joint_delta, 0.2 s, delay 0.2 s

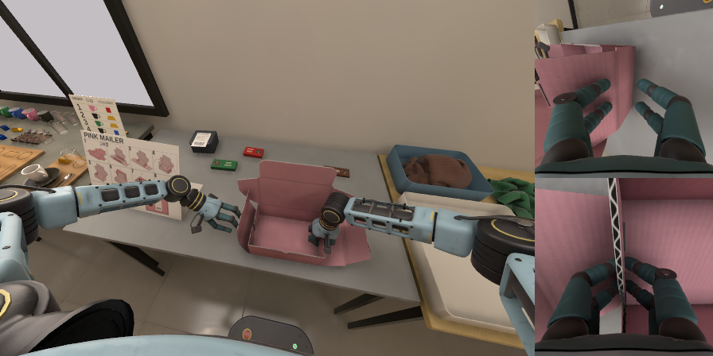R joints 71 30 -109 89 72 -62 -25, 441 -119 817, 1 0 -100, -2 100 0, 0, tips 18 -7 129, 19 6 130, -19 6 130, -19 -7 130. L joints 64 67 -99 99 128 -43 -88, 409 187 895, 0 -71 -71, -2 71 -71, 34, tips 18 25 131, 19 -25 131, -19 -25 131, -19 25 131. Torso joints 785. Base. Camera 126 17 1483, 65 12 -75, 19 -98 0

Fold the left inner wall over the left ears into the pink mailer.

R498501500500501499497500t500510496i500482491m500482491r500518491 L502500500501499499502501t500500500i500499501m500499500r500500500 T499 B500500500
